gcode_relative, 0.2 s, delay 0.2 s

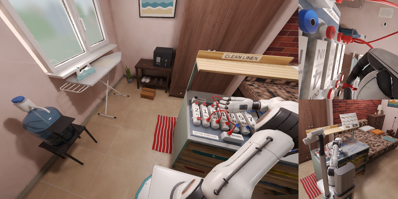R 666 -212 979, 71 49 -51, -55 84 5, 0, tips 24 52 154, 26 79 156, 9 64 89, -14 61 79, -32 59 72. Base. Head 14 43. Camera 22 174 1541, 71 17 -69, 23 -97 0

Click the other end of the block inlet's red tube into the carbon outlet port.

G91 G1 X16.3 Y41.7 Z-0.9 A0.1 B0.4 C1.4 S0.0
